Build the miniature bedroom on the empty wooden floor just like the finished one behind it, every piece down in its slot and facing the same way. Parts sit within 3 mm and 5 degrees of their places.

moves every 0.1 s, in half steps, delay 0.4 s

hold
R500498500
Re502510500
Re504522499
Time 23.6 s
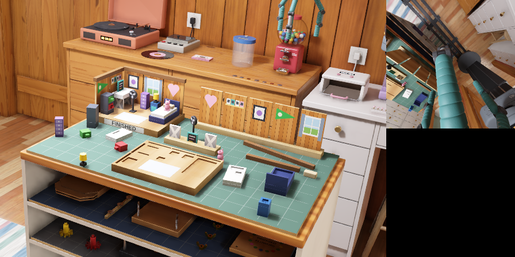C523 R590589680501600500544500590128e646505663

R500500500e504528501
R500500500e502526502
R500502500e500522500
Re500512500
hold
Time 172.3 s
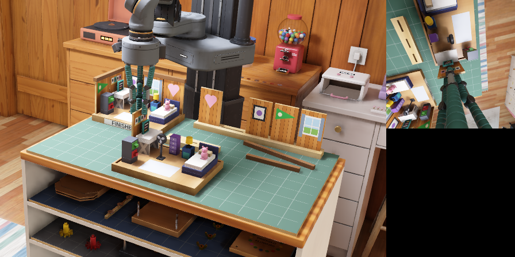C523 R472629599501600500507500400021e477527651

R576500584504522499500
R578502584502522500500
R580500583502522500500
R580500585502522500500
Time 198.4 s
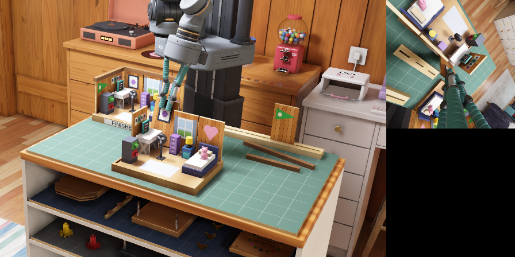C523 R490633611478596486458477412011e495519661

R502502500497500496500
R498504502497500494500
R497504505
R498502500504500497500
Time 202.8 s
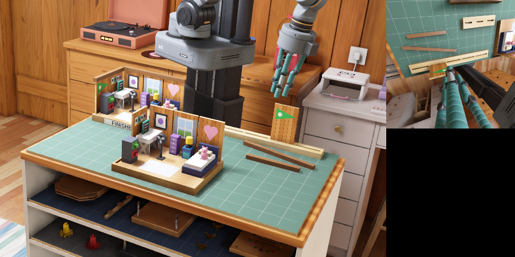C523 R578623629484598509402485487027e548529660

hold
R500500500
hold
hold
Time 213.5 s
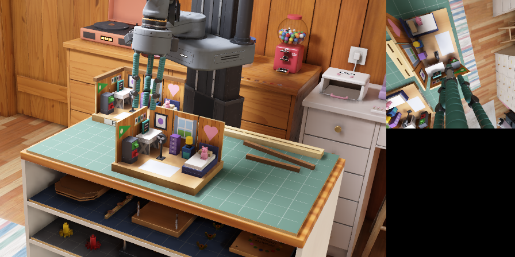C523 R483623586494599487495486401038e486527651

R605508528505520495500
R607508528505520495500
R607510528505520495500
R608510527503520495500
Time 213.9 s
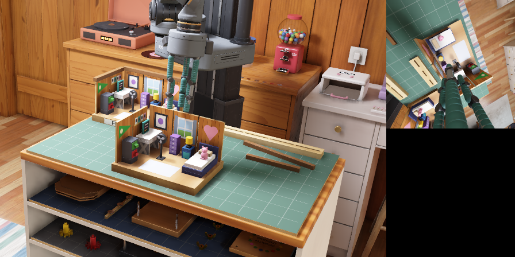C523 R506624592495599489479488403037e498525652

R608508527503520495500
R607508528505518495500
R605508528505518495500
R604512526504520497500
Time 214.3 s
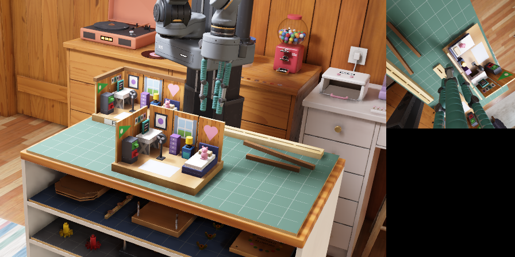C523 R529626598496600493465492407037e512526651

R606518526504520497500
R596536526505518495500
R579562520503514495500
R557582512502510498500
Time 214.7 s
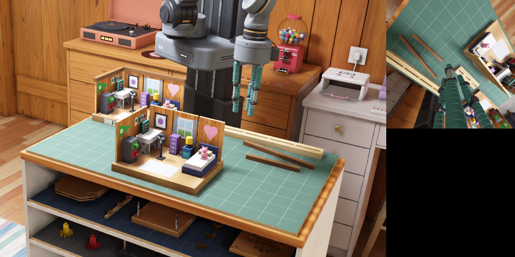C523 R552628604498600497451496413037e526530651

R538592507502506498500
R523588502
R508570501
R502548500
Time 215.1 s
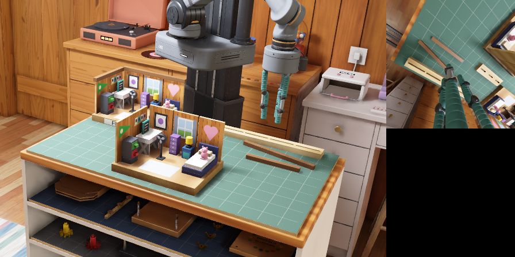C523 R571638609499600500440499420037e539538649

R498534500
R500520500
hold
R500500498
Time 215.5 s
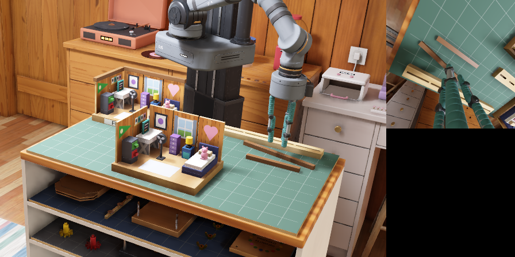C523 R576655610499600501439500421037e544548645

R498500498500502500500
hold
R500500500
hold
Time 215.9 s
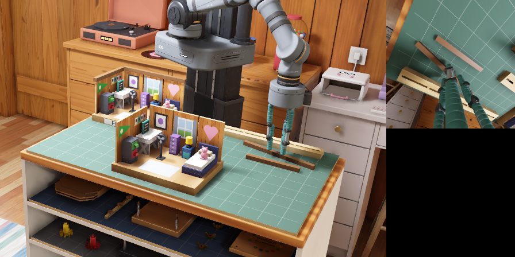C523 R576659610500600501439501421037e544549645

hold
hold
R500510500
R500518502
R500522502
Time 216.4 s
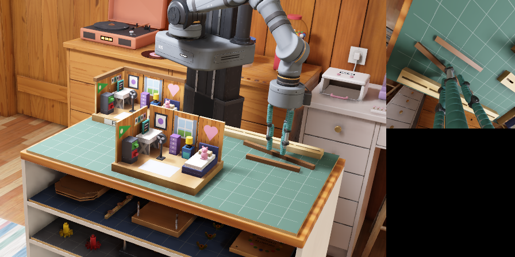C523 R576659610500600501438501421037e544549645

R498522502500500500481
R500516500
hold
hold
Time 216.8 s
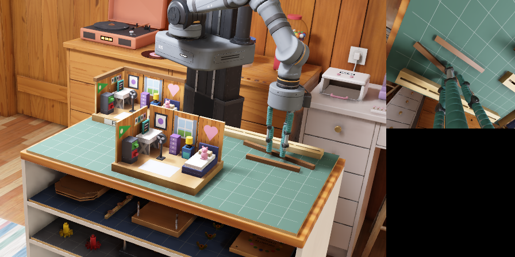C523 R576662610500600501438501421037e545551644

R500500500
hold
R498498500
R498486498500498500494
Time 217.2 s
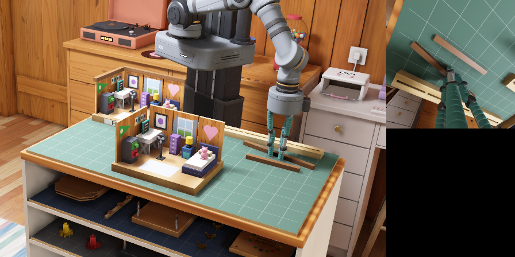C523 R576664610500600501438500421023e545552644

R491470497498498500500
R467452496492498503500
R440440492489496506500
R417438488485492509500
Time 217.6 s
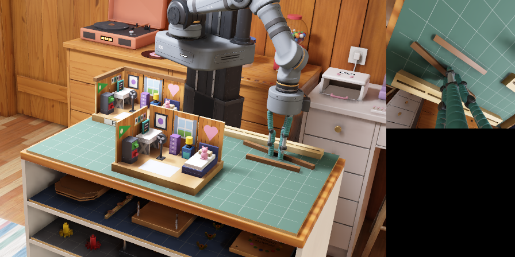C523 R575663610500600501439500421022e545551644

R406442484484492513500
R401446483482492513500
R401448483482492513500
R400448483482492513500
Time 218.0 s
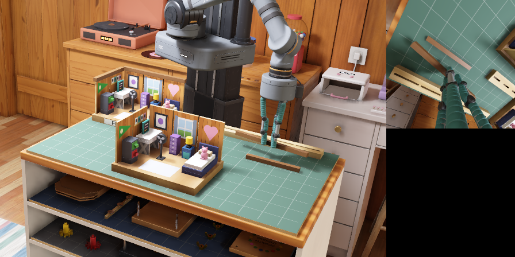C523 R564651608497600492442492419022e536540649

R398446484482492513500
R400446483482492515500
R400446483484492515500
R401450483484494515500
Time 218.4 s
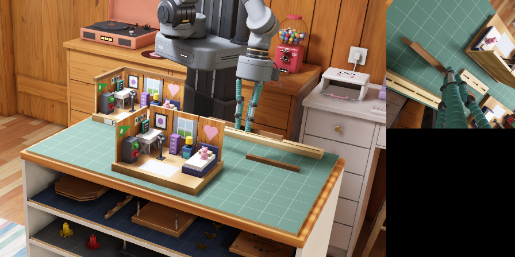C523 R543640605489597478448476418022e522528656

R406456484484494513500
R423470487486494513500
R439486490490496510500
R464504492493498507500
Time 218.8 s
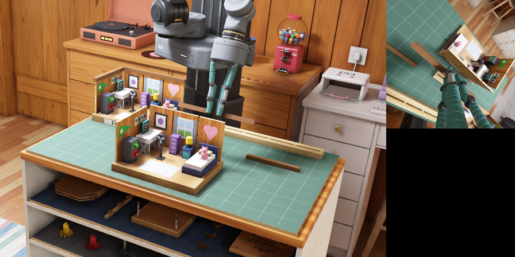C523 R521628601482592465457461419022e508520664

R483516495
R493512497498500502500
hold
hold
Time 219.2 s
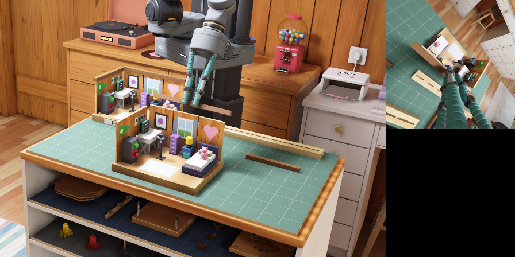C523 R507624599478587457463451421022e501518667

hold
R500502500
hold
hold
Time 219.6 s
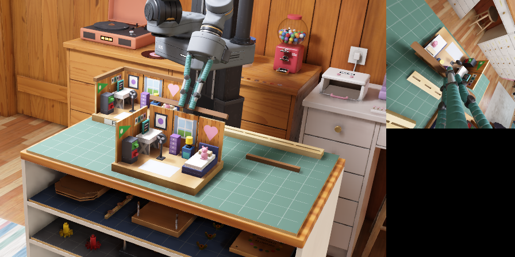C523 R506626599477587456463450421022e501519666

hold
R500504498
R501510494498500500500
R501512494
R500508498
R498504502
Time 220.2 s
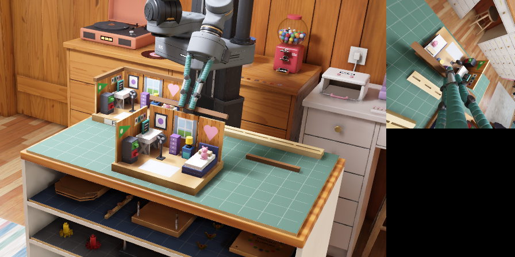C523 R506626599477587456463450421022e502520666

R498502502500498498500
R498502502
R498502500497500496500
hold
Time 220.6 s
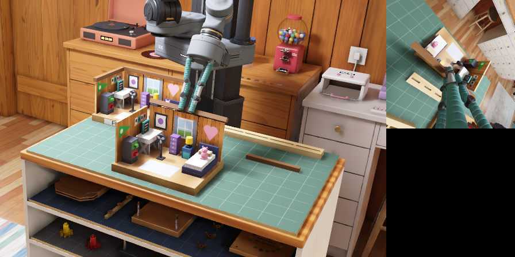C523 R506628598476586455463450422022e502521665

R502500498
R499500496504500499500
R499502496508500499500
R497502496515500493500
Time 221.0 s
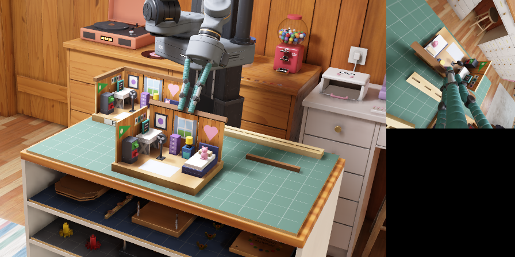C523 R506629598478586454462449422022e501521666

R495502497523500490500
R497502496528500487500
R499502494532500486500
R499504496536500483500
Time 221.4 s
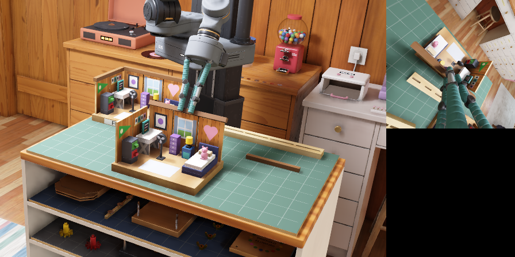C523 R506629597480588458462453420022e500520664

R500506498533498482500
R500506498529498483500
R500506498524498488500
R500504498513498494500
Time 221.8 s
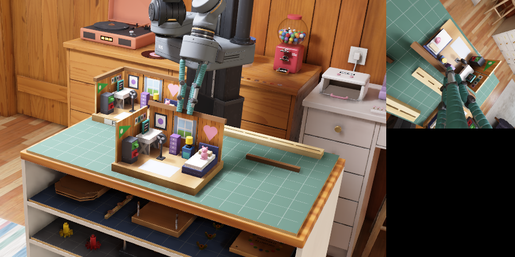C523 R505629596488597479457476413022e498522656

hold
R500500502500500500500
hold
hold
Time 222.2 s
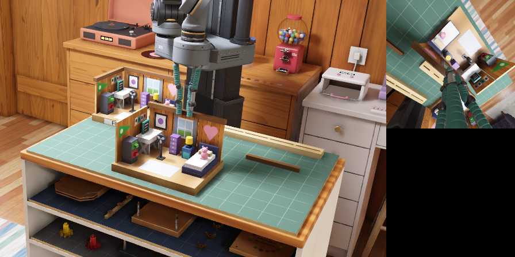C523 R505630596500600499457499410022e495528648

R500500498500500500510
hold
hold
hold
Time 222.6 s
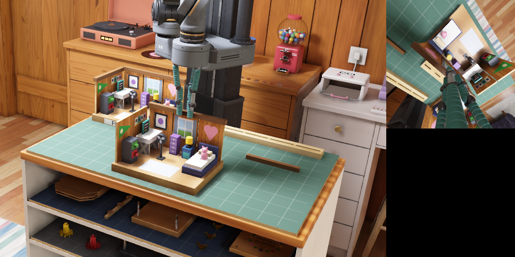C523 R505630596500600500457500410022e495528647

R500498500
R500482502
R504466501500500500505
R533460500
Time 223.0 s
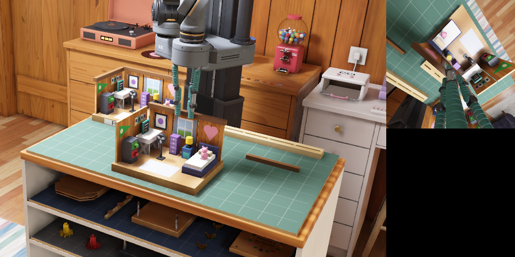C523 R505630596500600500457500410032e495528647

R565464499
R591484498
R603504498
R608518499
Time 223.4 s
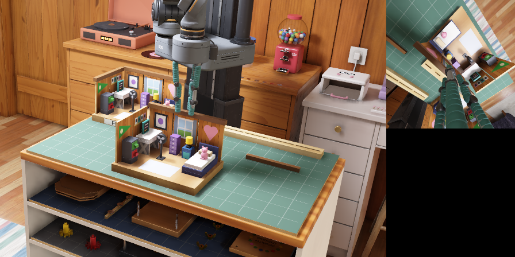C523 R506626596500600500457500410034e497526649

R608520499
R608520499
R608520499
R605526497500500498500
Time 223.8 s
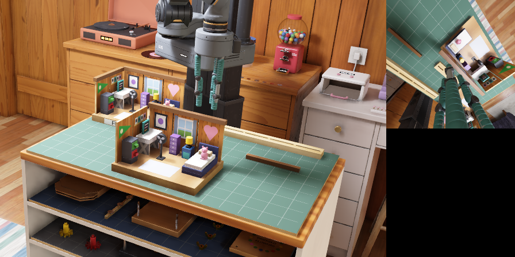C523 R526623595500600500457500410037e510528647

R601534498
R587554497
R571574498
R548588497
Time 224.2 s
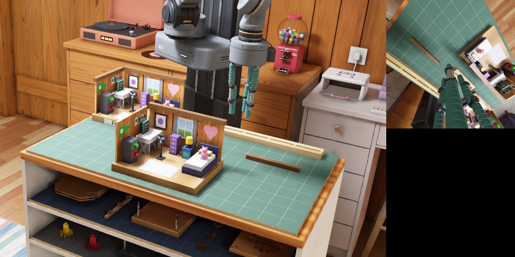C523 R549628595499600500457500410037e525535644

R530592497
R514576498
R506558499
R500540498
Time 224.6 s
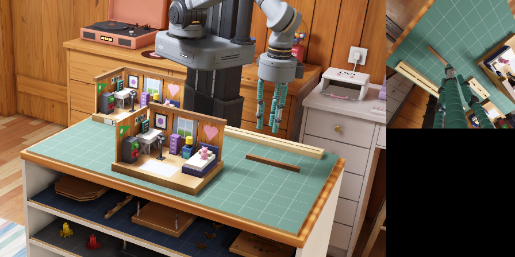C523 R567641595499600501457500410037e538546640

R500526498
R498512498
R500504500
hold
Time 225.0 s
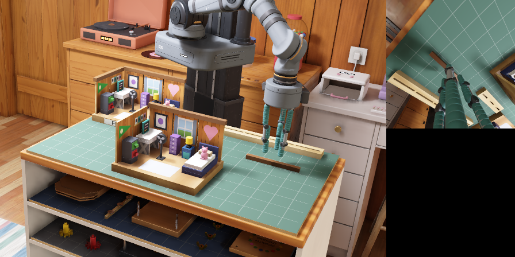C523 R570657595500600501457500410037e541555638

hold
hold
R500508500
R498518500502500500500
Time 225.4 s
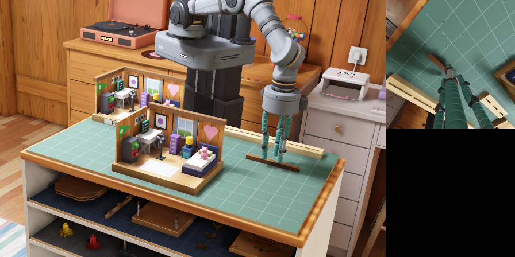C523 R570659595500600500457500410037e541555637

R498524500
R500522498500500500481
R502514498
R500506500
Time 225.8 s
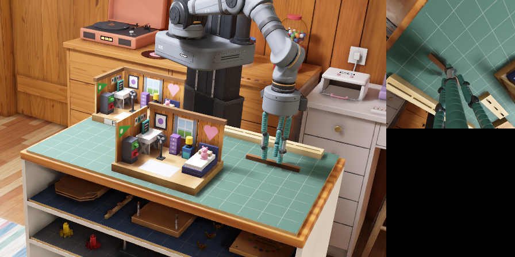C523 R570661595500600501457501410037e541557637

hold
hold
hold
R500498500500500500494
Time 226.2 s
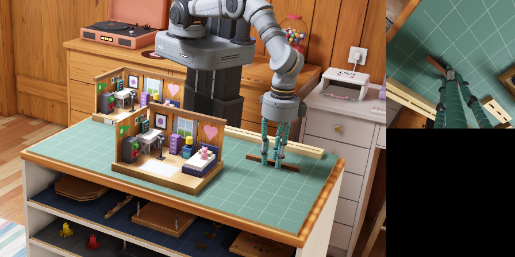C523 R570664595500600501457501410024e541559636

R500488500
R500470500
R498442500
R494416501500502500500
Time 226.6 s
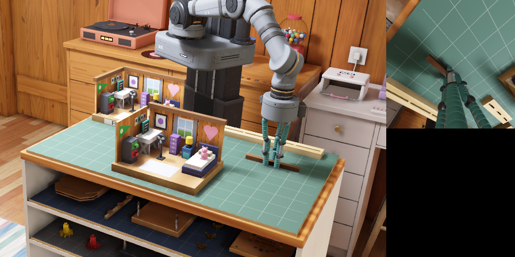C523 R570664595500600501457501410022e541559636

R488402502500504500500
R480396502500508498500
R465398500501514496500
R451406501501520496500
